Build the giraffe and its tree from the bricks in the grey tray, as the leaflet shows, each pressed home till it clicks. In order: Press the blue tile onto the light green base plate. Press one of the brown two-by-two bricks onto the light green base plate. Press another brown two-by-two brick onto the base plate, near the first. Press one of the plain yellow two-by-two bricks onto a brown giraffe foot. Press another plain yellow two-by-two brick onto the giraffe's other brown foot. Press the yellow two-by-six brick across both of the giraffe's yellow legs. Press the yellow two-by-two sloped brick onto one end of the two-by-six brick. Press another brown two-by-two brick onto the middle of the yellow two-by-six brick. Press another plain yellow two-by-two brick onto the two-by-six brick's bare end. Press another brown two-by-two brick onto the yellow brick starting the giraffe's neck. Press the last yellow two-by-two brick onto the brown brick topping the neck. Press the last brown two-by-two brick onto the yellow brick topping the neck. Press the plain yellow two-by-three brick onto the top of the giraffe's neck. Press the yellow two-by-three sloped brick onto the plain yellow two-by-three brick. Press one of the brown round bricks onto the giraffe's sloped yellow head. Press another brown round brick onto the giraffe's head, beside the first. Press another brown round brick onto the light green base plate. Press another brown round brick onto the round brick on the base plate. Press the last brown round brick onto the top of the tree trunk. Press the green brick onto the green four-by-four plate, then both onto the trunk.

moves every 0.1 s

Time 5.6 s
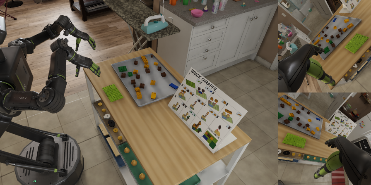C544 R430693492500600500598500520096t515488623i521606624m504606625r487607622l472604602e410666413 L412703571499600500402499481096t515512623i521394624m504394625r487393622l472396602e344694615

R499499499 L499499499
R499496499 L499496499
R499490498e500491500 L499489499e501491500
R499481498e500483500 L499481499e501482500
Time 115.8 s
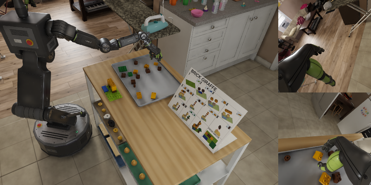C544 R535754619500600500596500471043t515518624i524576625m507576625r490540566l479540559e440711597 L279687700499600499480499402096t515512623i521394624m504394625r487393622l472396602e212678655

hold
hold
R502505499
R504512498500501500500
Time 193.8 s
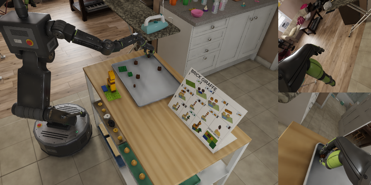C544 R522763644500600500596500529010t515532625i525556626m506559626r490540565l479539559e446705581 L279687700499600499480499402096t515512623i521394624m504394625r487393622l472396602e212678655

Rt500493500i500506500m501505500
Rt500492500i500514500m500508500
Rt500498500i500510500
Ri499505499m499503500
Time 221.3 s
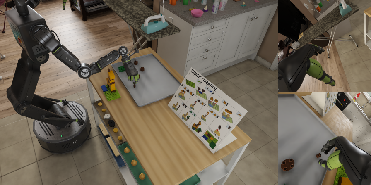C544 R493754552500600500556500417024t515527625i524567625m506566625r490540566l479539560e410729546 L358687709499600500423499436096t515512623i521394624m504394625r487393622l472396602e278678715

R501502497
R503504495
R502507495
R501509496
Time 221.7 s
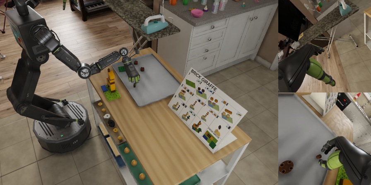C544 R494756551500600500556500417024t515527625i524567625m506566625r490540566l479539560e410729545 L358687709499600500423499436096t515512623i521394624m504394625r487393622l472396602e278678715

R500512498e498502497
R499514500t500507499i500496500m500495500e497502497
R499511500
R499506500t500506500i500496500m500495500
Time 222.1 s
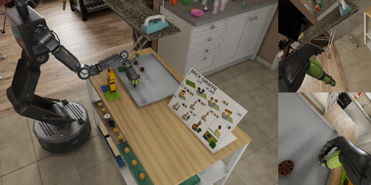C544 R494762550500600500556500417017t515532624i524564625m506563625r490540566l479539560e409730544 L358686709499600500423499436096t515512623i521394624m504394625r487393622l472396602e278678715

Rt500504500i500495500m500495500
R499500500t500503500m500495500
Rt500505500i500495500m500494500
Rt500503499i500499500m500498499
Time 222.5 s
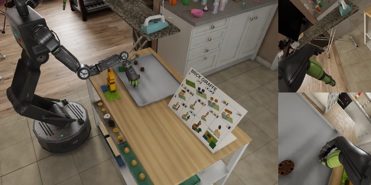C544 R494763550500600500556500417010t515534625i524560626m507558626r490540566l479539560e409730544 L358687709499600500423499436096t515512623i521394624m504394625r487393622l472396602e278678715

Rt500509497i499496499m500496498r500500498l500500498
Rt501516494i499494497m499494496r500500497l501500497
R499499499t501517494i499492497m499492496
R499495499t502517494i499491497m499491496r500500497l501501497
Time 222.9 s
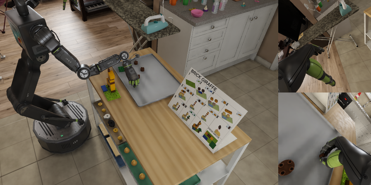C544 R494763550500600500556501417007t515537624i524560625m506557625r490540563l479539557e409730544 L358687709499600500423499436096t515512623i521394624m504394625r487393622l472396602e278678715

R499490500i498490497r500500497
R498484502l500500498
R495479506500498499500m500494497r500500497l500500498
R488471514501488499500
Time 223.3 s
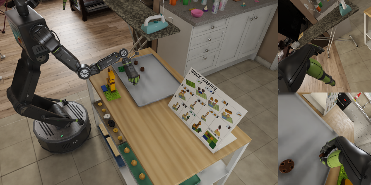C544 R493757551501600500557500418006t516537624i524559626m506556625r490540560l479540554e409730544 L358687709499600500423499436096t515512623i521394624m504394625r487393622l472396602e278678715

R481466522502478499500t501516494r500501497l500501498
R479466523503472499500
R479469521504469499500
R481471516505468499500r499501499l500501498
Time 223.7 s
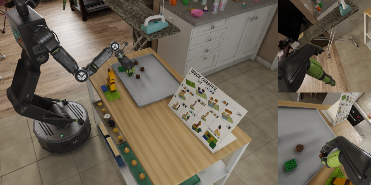C544 R485743561502600505585501447006t516537624i524560626m506556625r490541558l479541553e405732539 L358687709499600500423499436096t515512623i521394624m504394625r487393622l472396602e278678715

R483472511505468500500e497497478
R484471505505468501500
R485471501505468501500r500501499
R486471499505468502500
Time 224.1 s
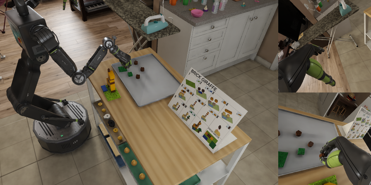C544 R477731565498599511600503493006t516537624i524560626m506556625r490542557l478542551e404730530 L358687709499600500423499436096t515512623i521394624m504394625r487393622l472396602e278678715

R487471498504468502500
R489471496504468502500e510478473
R489472494504468503500i497489496r500501499e510468461
R489471493504468504500e510461460
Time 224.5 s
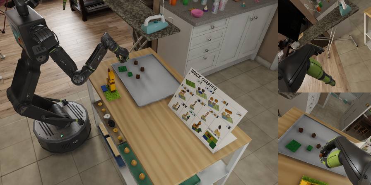C544 R473720564490599513594505535006t516537624i524560626m506556625r490542556l478542551e408721518 L358687709499600500423499436096t515512623i521394624m504394625r487393622l472396602e278678715

R489471492504468504500e510458464
R489470491504468504500e510456469
R488470491503468504500e510456476
R488469489502468504500e509451479
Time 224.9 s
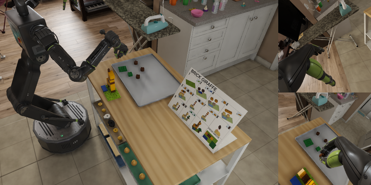C544 R466707560478597508561507579006t516537624i524560626m506556625r490543556l478542551e413702505 L358687708499600500423499436096t515512623i521394624m504394625r487393622l472396602e278678715

R488469486501469505500e508447482
R489472481501471505500e506450487
R490475476501472504500
R491494472500475504500e501473495
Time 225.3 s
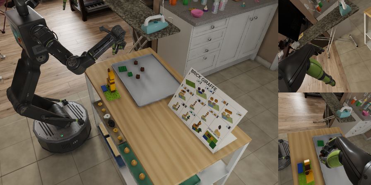C544 R462695552470595497518509598006t516537624i524560626m506556625r490543556l478542551e416681499 L358687709499600500423499436096t515512623i521394624m504394625r487393622l472396602e278678715

R492518469500477504500e497490495
R495533477500484502500e495501495
R497535489e494509495
R498531497499499500500e494509496
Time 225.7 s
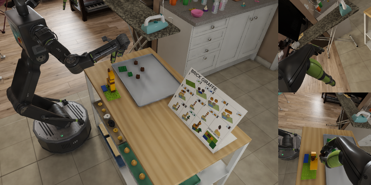C544 R460705542469594490495509599006t516537624i524560626m506556625r490543556l478542551e414680497 L358686708499600500423499436096t515512623i521394624m504394625r487393622l472396602e278678715

R498524500e496508498
R498514500e498505499
Rt501515495m500495498
hold
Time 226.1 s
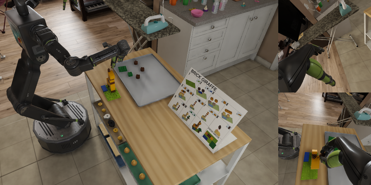C544 R460714542468594489495510599006t516537624i524560626m506556625r490543556l478542551e412682496 L358687709499600500423499436096t515512623i521394624m504394625r487393622l472396602e278678715

hold
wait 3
R498498501
hold
R498498501
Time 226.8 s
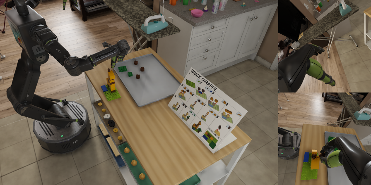C544 R460714542469594489495510599006t515537624i524560626m506556625r490543556l478542551e412682496 L358687708499600500423499436096t515512623i521394624m504394625r487393622l472396602e278678715

hold
hold
R496505498500502500500t500515495i498488496
R494511497500503500500
R495511497500502500500
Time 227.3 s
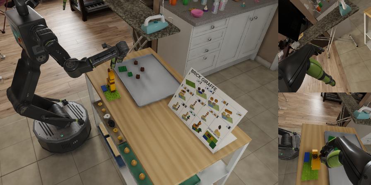C544 R459717542468594490498510599006t515537624i524559626m506557625r490543556l478542551e411686496 L358687709499600500423499436096t515512623i521394624m504394625r487393622l472396602e278678715

R498506499
R499504500
R499503500
Rt503516494i497489495
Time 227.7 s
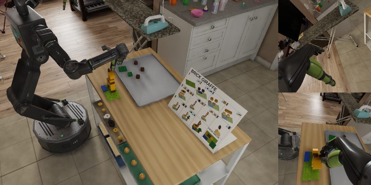C544 R459719541468594490498510599006t514537624i524559625m506557625r490543556l478542551e410688496 L358687709499600500423499436096t515512623i521394624m504394625r487393622l472396602e278678715

R498500500
hold
hold
R498499500
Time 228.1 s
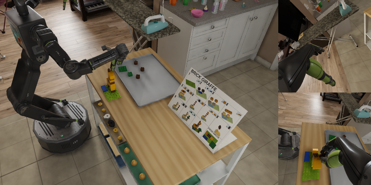C544 R459719541468594490498510599006t514537624i523559625m506557625r490543556l478542551e410688496 L358687709499600500423499436096t515512623i521394624m504394625r487393622l472396602e278678715

R498498500
R497498500
R496498499
R496498499
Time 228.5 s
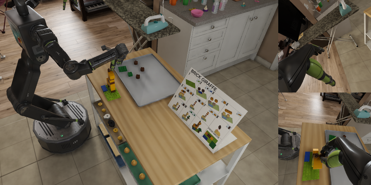C544 R458719541468594490498510600006t514537624i523559625m506557625r490543556l478542551e410689496 L358687708499600500423499436096t515512623i521394624m504394625r487393622l472396602e278678715

R496499499e497498497
R496499499501500497500e495502496
R496498499503500494500e492509496
R495498499504500492500
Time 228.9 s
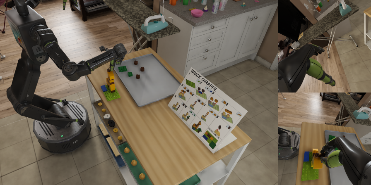C544 R457719541472596492499508600006t514537624i523559625m506557625r490543556l478542551e408691494 L358687709499600500423499436096t515512623i521394624m504394625r487393622l472396602e278678715

R495498499505500489500
R495499498506500487500
R495499498506500487500
R496500498505500489500e483516496
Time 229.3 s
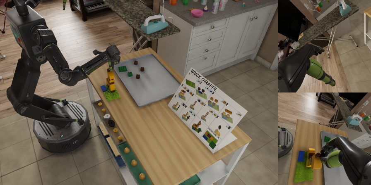C544 R456719540490600501500499600006t514537624i523559625m506557625r490543556l478542551e401702494 L358687709499600500423499436096t515512623i521394624m504394625r487393622l472396602e278678715

R497501499504500491500e485507493
R498503499502500495500
R499504500
R500503501
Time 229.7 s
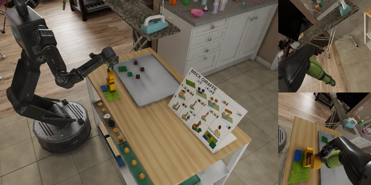C544 R456720540499600505500495600006t515537624i523559625m506556625r490543556l478542551e397704492 L358687709499600500423499436096t515512623i521394624m504394625r487393622l472396602e278678715

hold
hold
R500504500
R499506500
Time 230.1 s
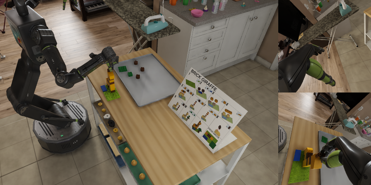C544 R456720540499600505500495600006t515537624i523559625m506556625r490543556l478542551e397704492 L358686709499600500423499436096t515512623i521394624m504394625r487393622l472396602e278678715

R499506500499500500500
R500506500497500501500
R500506500499500503500
R500506499502500503500
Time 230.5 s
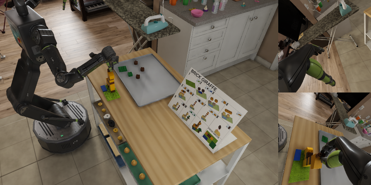C544 R456720540500600503500497600006t515536624i523559625m506556625r490543556l478542551e397703492 L358687709499600500423499436096t515512623i521394624m504394625r487393622l472396602e278678715

R500506499503500501500
R499506499502500499500
R499506499500500498500
R499505500498500499500
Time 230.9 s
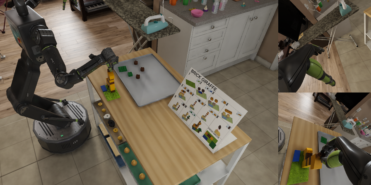C544 R456720540501600507500493600006t515537624i523559625m506556625r490543556l478542551e396705492 L358687709499600500423499436096t515512623i521394624m504394625r487393622l472396602e278678715

hold
R500506500499500503500
hold
hold
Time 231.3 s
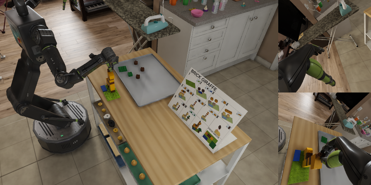C544 R456720540500600505500495600006t515537624i523559625m506556625r490543556l478542551e396705492 L358686709499600500423499436096t515512623i521394624m504394625r487393622l472396602e278678715

R500503500t503512496i498491497m500497499
R500501500t501504499i499497499m500499500
R500500500t500499500i500501500m500501500
R500499500t500497500i500503500m500503500
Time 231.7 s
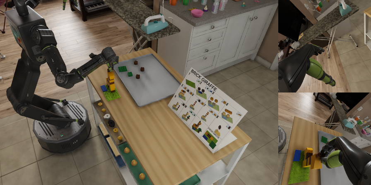C544 R456720540500600505500495600008t515536624i523560625m506557625r490543556l478542551e397704492 L358687709499600500423499436096t515512623i521394624m504394625r487393622l472396602e278678715

R499498500t500495500i500504500m500505500
R499495500t500492500i500507500m500510500r500498504l500499504
R499484500t500494500r500499503l500499503
R503476502i500502500m501504500r500498507l501498506
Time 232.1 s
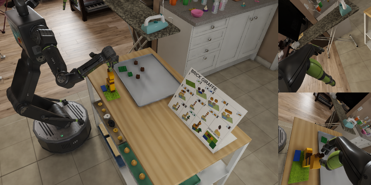C544 R456717540499600505500495600023t515528624i524567625m506566625r490541558l478541553e398703492 L358687708499600500423499436096t515512623i521394624m504394625r487393622l472396602e278678715

R519487508499504500500i500499500r500499504l500500503
R537505515499509500500t500493500i500505500m500506500l500500503e519475502
R546523518499514500500t500491500i500508500m500509500r500500502l500500502e517477503
R547533518499519499500r500500502e516483506
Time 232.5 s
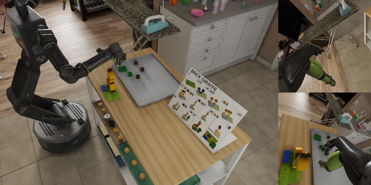C544 R467716545499600504509496600030t515524624i524570625m506570625r490540562l478540557e405693493 L358686708499600500423499436096t515512623i521394624m504394625r487393622l472396602e278678715

R543531517499522498500r500500502e514484506
R538523516500523498500r500500502l500500501e515486508
R536518516500526498500e515493511
R536514517499530498500e514503515
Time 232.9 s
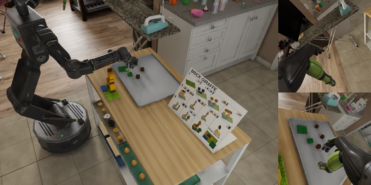C544 R488730553500600502546498589041t515519624i524575625m506575625r490540565l478540559e412687497 L358687708499600500423499436096t515512623i521394624m504394625r487393622l472396602e278678715

R536510518499533499500
R533505519500533499500l501499501
R530502520500533498500
R528499520500533498500
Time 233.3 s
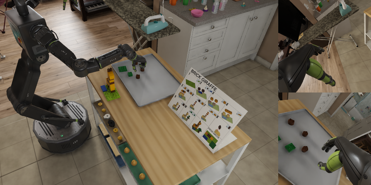C544 R503733560500600501582499557041t515519624i524575625m506575625r490540566l479539560e419693507 L358687709499600500423499436096t515512623i521394624m504394625r487393622l472396602e278678715

R524497521500533499500
R518497524499533499500
R505498526499533499500
R487500523500533499500
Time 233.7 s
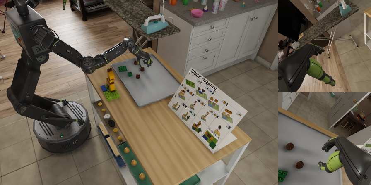C544 R511733570500600500599500510041t515519624i524575625m506575625r490540566l479539560e425699522 L358687709499600500423499436096t515512623i521394624m504394625r487393622l472396602e278678715

R475506517500533499500
R473519512499533500500
R479530509499529500500
R486538506500523500500
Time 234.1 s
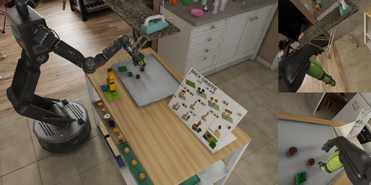C544 R501741576501600500593499463041t515519624i524575625m506575625r490540566l479539560e425706530 L358686709499600500423499436096t515512623i521394624m504394625r487393622l472396602e278678715

R492538503500515500500
R497527501
R499515499
R498506499500500500500
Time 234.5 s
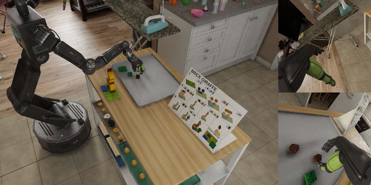C544 R500753577500600500587500451041t515519624i524575625m506575625r490540566l479539560e423712534 L358687709499600500423499436096t515512623i521394624m504394625r487393622l472396602e278678715

hold
hold
hold
R499506500
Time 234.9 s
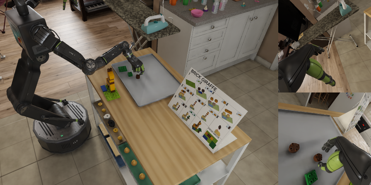C544 R500754577501600500587500451041t515519624i524575625m506575625r490540566l479539560e423712534 L358687709499600500423499436096t515512623i521394624m504394625r487393622l472396602e278678715

R499513500500501500500
R499516499
R499515499t500505500i500495500m500495500
R499511500t500511500i500489500m500489500
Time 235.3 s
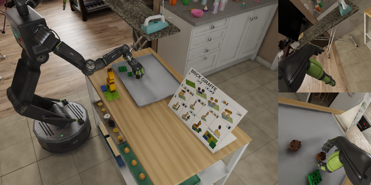C544 R500761577500600500587500450036t515521624i524572625m506573625r490540566l479539560e421714535 L358687709499600500423499436096t515512623i521394624m504394625r487393622l472396602e278678715

R499506500t500511500i500489500m500489500
Rt500504500i500496500m500496500
Rt501507498i499498499m500498499r500500499l500500499
Rt502517495i499494498m500494497r500500497l500500497
R499498499t503523492i498489496m499490495l501500497
